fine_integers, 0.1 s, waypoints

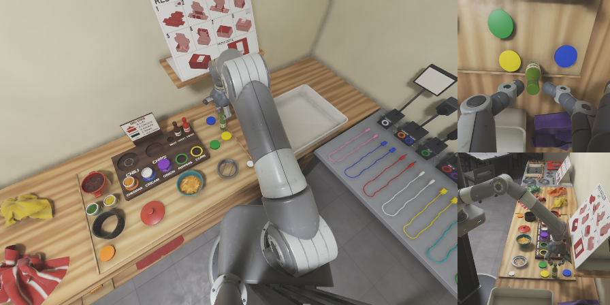R 712 222 139, 0 0 -100, 83 56 0, 30, tips 0 -28 176, 30 122 160, 0 25 178, -30 125 157. Base. Camera 7 159 922, 51 2 -86, 4 -100 0
71167,22214,13894,-14778,-27698,-26,2989,0,-2805,17588,3034,12152,15987,0,2514,17810,-3034,12466,15664,0,0,0

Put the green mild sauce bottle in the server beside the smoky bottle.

71139,22232,13737,-14634,-27876,25,1819,0,-2153,17586,3034,12427,15720,0,1860,17808,-3034,12473,15656,-1,0,4
